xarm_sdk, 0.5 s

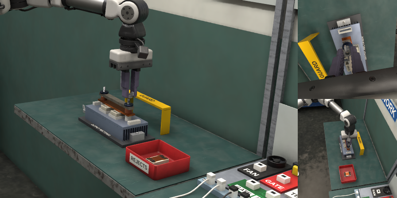R 775 -100 914, 0 0 -100, -100 -8 0, 16. Camera 132 -1244 1310, 50 81 -30, 86 -51 5
arm.set_servo_cartesian([775.1, -100.0, 914.1, 179.9, 0.2, -85.6])
arm.set_gripper_position(121)

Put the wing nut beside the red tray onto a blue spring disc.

arm.set_servo_cartesian([775.1, -100.0, 902.8, 179.9, 0.2, -85.5])
arm.set_gripper_position(0)
